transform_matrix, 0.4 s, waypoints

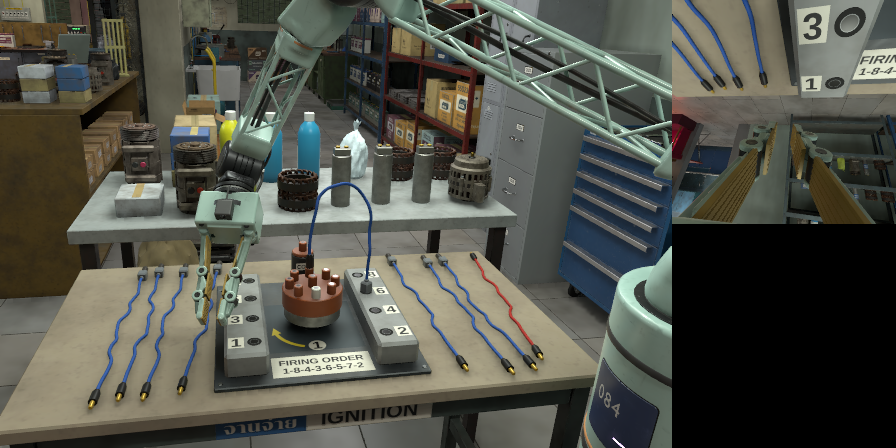R 732 -329 146, 17 78 -61, -98 22 2, 25. Base. Camera 675 586 655, -17 -92 -35, -99 17 3
matrix: -0.147 -0.975 0.165 0.732 -0.590 0.221 0.776 -0.329 -0.794 0.016 -0.608 0.146; gripper: 0.025
base: 0.000 0.000 0.000

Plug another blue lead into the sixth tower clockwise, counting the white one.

matrix: -0.091 -0.986 0.137 0.790 -0.568 0.164 0.807 -0.323 -0.818 -0.004 -0.575 0.081
